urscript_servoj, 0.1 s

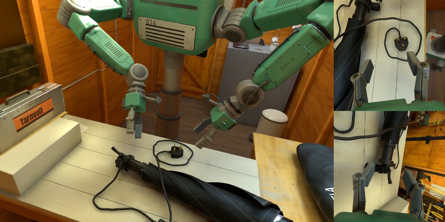R joints 93 -5 57 98 25 52 35, 485 154 118, 61 47 -64, 68 10 73, 59. L joints 139 54 -5 130 -116 1 -166, 372 339 122, 29 -50 -82, -86 -52 0, 70. Torso joints 462. Base. Camera 944 545 561, -74 -44 -50, -55 83 8
servoj([1.6233, -0.0894, 0.9926, 1.7137, 0.4351, 0.9073, 0.6065]) # right
rq_move(125) # right
servoj([2.4301, 0.9435, -0.0882, 2.2709, -2.0290, 0.0163, -2.8923]) # left
rq_move(101) # left
set_torso([0.462])
set_base([0.000, 0.000, 0.0000])

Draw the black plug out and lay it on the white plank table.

servoj([1.6434, -0.0723, 0.9975, 1.7552, 0.4442, 0.9232, 0.6094]) # right
servoj([2.4279, 0.9396, -0.0887, 2.2689, -2.0294, 0.0185, -2.8909]) # left
set_base([0.000, 0.000, -0.0003])
